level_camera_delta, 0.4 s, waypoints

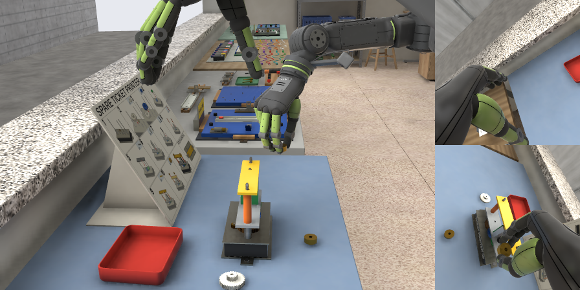R 120 336 954, -1 100 0, -72 0 -70, 17, tips 15 30 124, 23 61 125, 6 63 125, -11 42 56, -22 42 51. L -19 103 554, 0 100 0, 100 0 -5, 96, tips 15 12 123, 21 -106 124, 4 -106 125, -13 -107 122, -28 -104 102. Base. Camera 513, -1 33 94, 100 3 0

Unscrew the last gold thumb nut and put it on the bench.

R530551494500560501485t501514496i499492498m500493497r500500500l500500500 L500500500 B500500500
